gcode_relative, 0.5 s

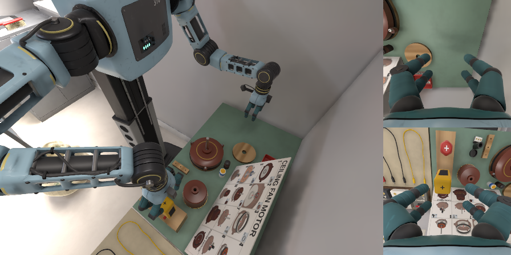R 325 -353 1045, 0 1 -100, 11 99 1, 60, tips 19 -39 121, 19 38 120, -19 38 120, -19 -38 120. L 485 188 952, 0 0 -100, 18 98 0, 60, tips 18 38 131, 19 -39 131, -19 -38 131, -19 38 131. Base. Camera 475 -452 1583, -28 54 -79, 90 43 -2

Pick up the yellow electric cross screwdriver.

T1 G91 G1 X1.1 Y-3.9 Z-3.0 A-0.1 B0.3 C-1.6 S60.5
T2 G91 G1 X0.0 Y0.0 Z0.0 A0.0 B0.0 C0.0 S60.0
